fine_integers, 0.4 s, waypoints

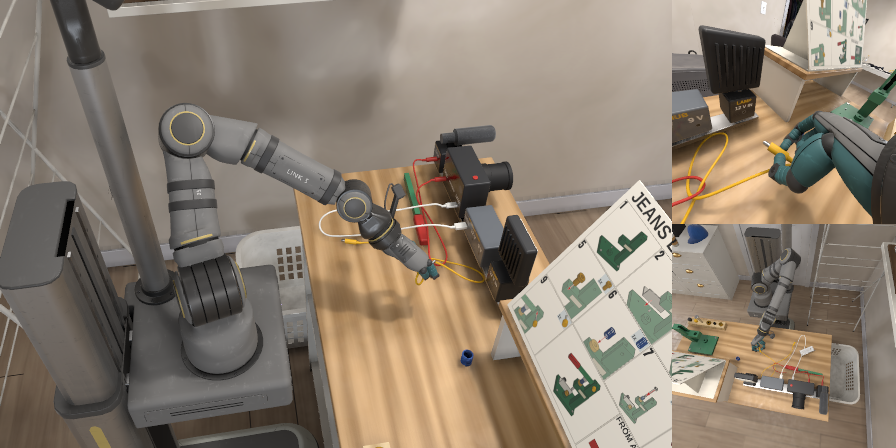R 460 74 101, 42 23 -88, 44 -90 -2, 1, tips 15 29 90, 16 47 91, 5 38 52. Base. Camera 155 -694 1030, 12 70 -70, 99 -17 0
46031,7446,10127,-28506,-6521,-7110,52,1481,2933,9031,1577,4697,9141,526,3792,5230,0,0,0

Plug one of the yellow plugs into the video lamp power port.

50708,5272,6653,-30468,-571,-7382,97,1786,5097,7685,2078,2652,7390,526,3796,5223,13,-67,-3
